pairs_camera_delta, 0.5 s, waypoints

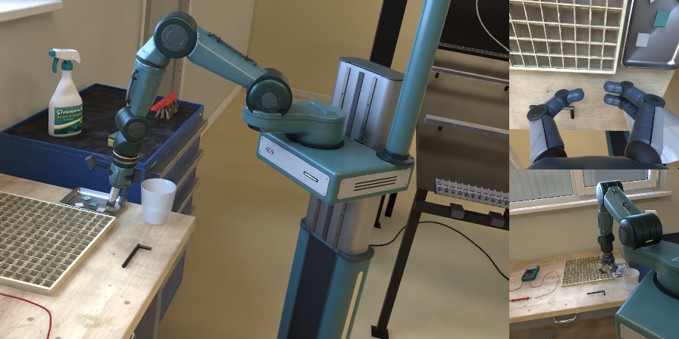R -343 93 1394, -28 87 41, 7 -40 91, 23, tips 0 -20 109, 10 18 109, -10 18 109. Camera 738, 15 -91 -38

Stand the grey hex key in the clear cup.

position x=+91 y=+61 z=-43 rotation rx=-3.2 ry=+7.6 rz=-4.6 thumb thumb_x=+0 thumb_y=-1 thumb_z=+0 index index_x=+0 index_y=+0 index_z=+0 middle middle_x=+0 middle_y=+0 middle_z=+0
